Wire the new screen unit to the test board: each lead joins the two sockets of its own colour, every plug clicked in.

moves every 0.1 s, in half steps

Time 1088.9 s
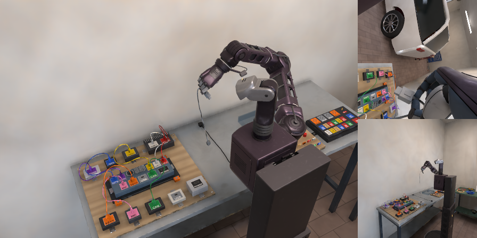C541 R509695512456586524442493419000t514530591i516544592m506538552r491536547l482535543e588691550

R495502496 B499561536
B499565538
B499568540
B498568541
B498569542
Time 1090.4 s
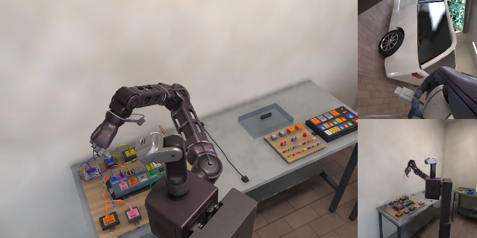C541 R423695439450587508473493404000t514530591i516544592m506538552r491536547l482535543e486692502

hold
hold
Re513488500
Re531466495
Re545450491
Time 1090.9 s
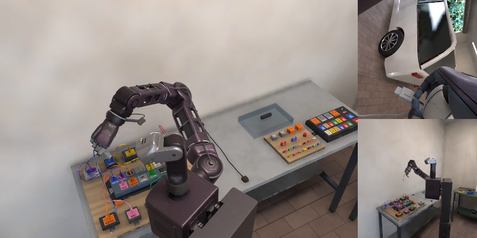C541 R423696439450587508473493404000t514530591i516544592m506538552r491536547l482535543e488689502

Re548446488
Re545448485
Re542450480
Re538454479
hold
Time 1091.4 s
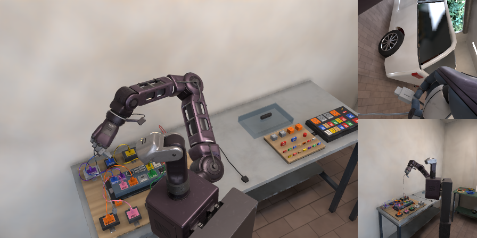C541 R423695439450586507473493404000t514530591i516544592m506538552r491536547l482535543e499676498

Re511484491
hold
hold
hold
hold
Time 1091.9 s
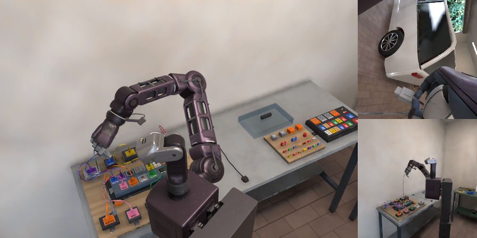C541 R423695439450586507473493404000t514530591i516544592m506538552r491536547l482535543e500674497

R481498515500506500500
R460492533500512500500
R442488551500518500500
R433484558502522501500e474492490
R427482565502526501500t501508496i501493496e469488486
